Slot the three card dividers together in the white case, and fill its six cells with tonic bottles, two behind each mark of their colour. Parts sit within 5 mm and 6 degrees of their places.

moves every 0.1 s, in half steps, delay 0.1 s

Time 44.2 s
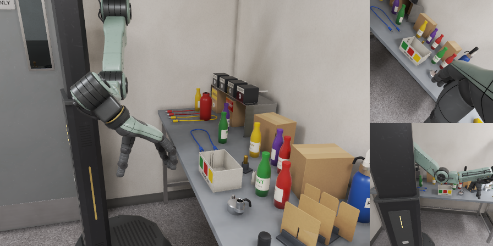C519 R470596421500600500589500546115t519487648i527625649m505626650r484626645e435552486

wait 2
Ri501500500m501500500r500488501
Ri502500500m502500500r500451492
Ri503500500m502500500r502430465
Rm502500500r503441438
Rr504473445
hold
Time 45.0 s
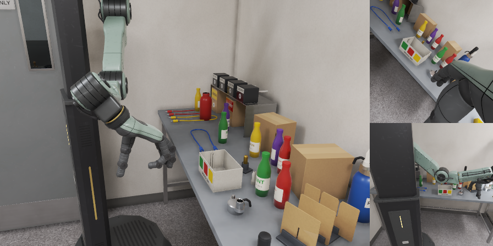C519 R470596421500600500589500546115t519487647i530625649m508626650r487549597e435552486

Rr500500491
Ri500499500
R502500506500506500500t500504501i500494501m500496500
R506500516500514500500t500507501i500491501m500493500
R508500523500524500500t500510501i500489500m500490500
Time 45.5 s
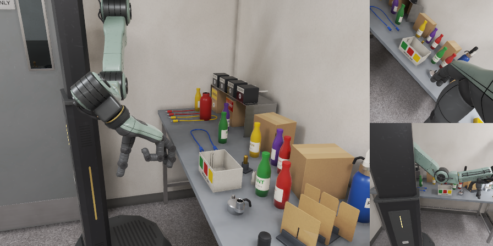C519 R471596422500600500590500543114t520489648i530621650m508623650r487548580e435555489

R509498525500532500500t500510500i500490500m500490500
R509500525500532500500t500510500i500490500m500489500
R508500523500526500500t500510500i500490500m500489500
R506500516500516500500t500511500i500489500m500489500
Rt500511500i500489500m500489500
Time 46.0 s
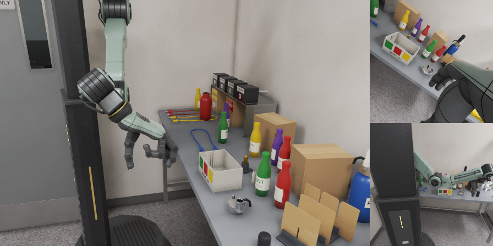C519 R473596428500600500598500519084t520504649i530605650m508608650r487548580e434564498

Rt500511500i500489500m500489500
Rt500510500i500489500m500489500
R500500500t500510500i500489500m500489500
Rt500509500i500489500m500489500
Rt500509500i500489500m500489500 B499500503
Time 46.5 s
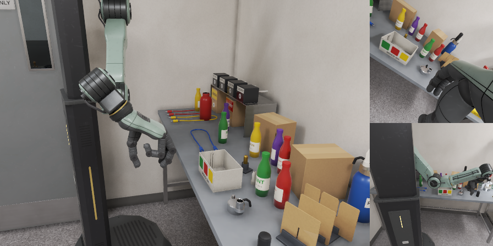C519 R473596429500600500599500517046t520522649i530586650m508589650r487548580e434565499

Rt500510500i500494500m500490500 B498500508
Rt500510500i500496500m500495500 B498500514
Rt500502499i500497499m500498499 B497500519
Rt501512497i500492498m500493498r500500497 B495500524
R501500502t500502500i501500500m500499500r499500500 B494500529
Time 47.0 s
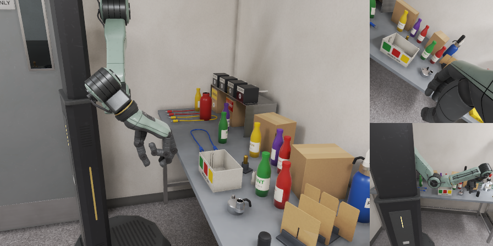C519 R477596431500600500598500520025t520533649i530576650m508578650r487548580e435565500

Rt500504500i500499500m500499500r499500500 B493500534
R500500500t501511497i499496499m500495498r500501498 B493500539
Rt499498501i500502501m500501501r501500501 B492500543
B491500547
R501500502t499492502i501505501 B490500551
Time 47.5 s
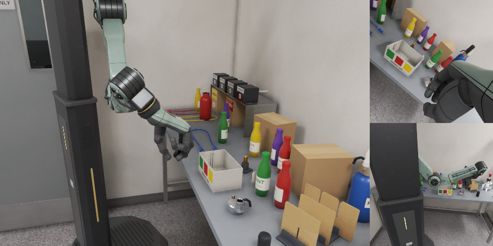C519 R492596441500600500593500535014t520541647i530573650m508574649r487549579e440565503

B489499555
B488499558
B488499560
B488499562
B487499564
